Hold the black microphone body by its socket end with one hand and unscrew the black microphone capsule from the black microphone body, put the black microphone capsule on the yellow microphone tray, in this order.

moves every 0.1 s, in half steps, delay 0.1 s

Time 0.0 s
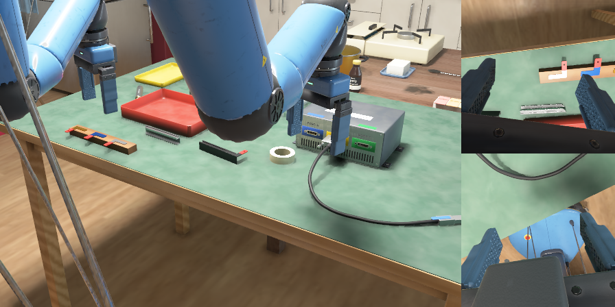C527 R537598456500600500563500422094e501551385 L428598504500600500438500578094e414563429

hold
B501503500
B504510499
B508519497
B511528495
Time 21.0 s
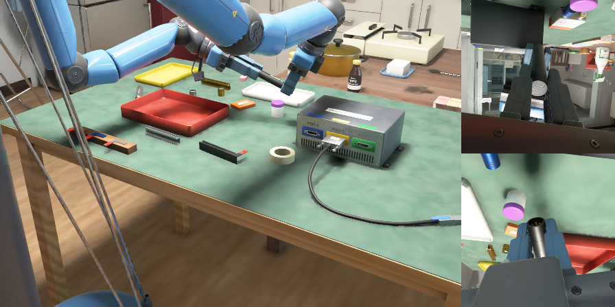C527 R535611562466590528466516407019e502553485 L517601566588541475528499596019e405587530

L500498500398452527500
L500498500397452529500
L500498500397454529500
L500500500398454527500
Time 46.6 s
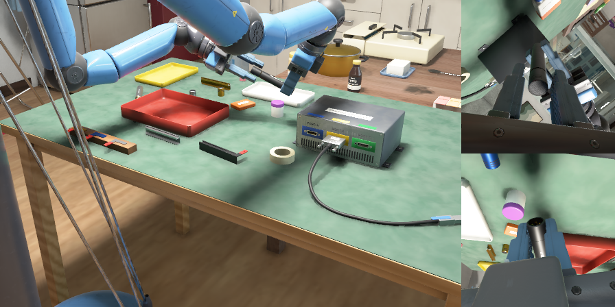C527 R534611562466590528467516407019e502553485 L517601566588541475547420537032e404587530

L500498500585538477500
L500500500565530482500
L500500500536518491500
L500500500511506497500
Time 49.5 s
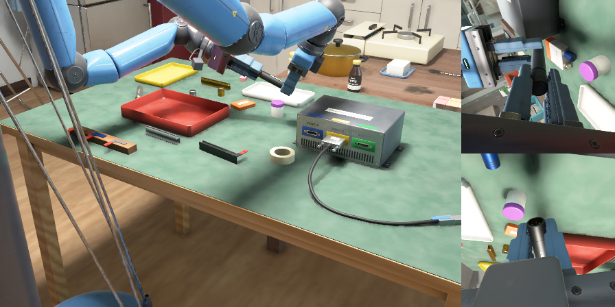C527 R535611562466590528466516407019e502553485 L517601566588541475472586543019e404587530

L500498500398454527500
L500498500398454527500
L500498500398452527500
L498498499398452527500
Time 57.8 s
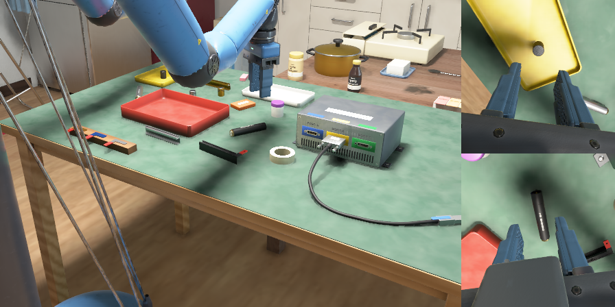C527 R517609551500600500546500411040e481568482 L442606657500600501536501407040e416561583

done
